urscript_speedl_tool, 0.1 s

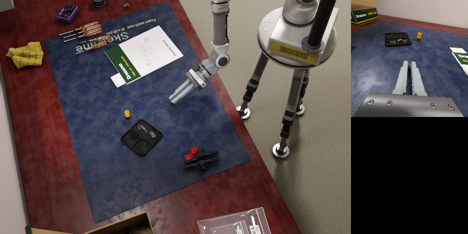R -64 1422 963, -76 43 -48, -53 0 85, 9. Camera 1456, -3 85 53, 100 4 0

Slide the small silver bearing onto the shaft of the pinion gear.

speedl(in_tool([-0.018, 0.000, 0.007, 0.00, 0.00, 0.00]), a=5)
rq_move(254)
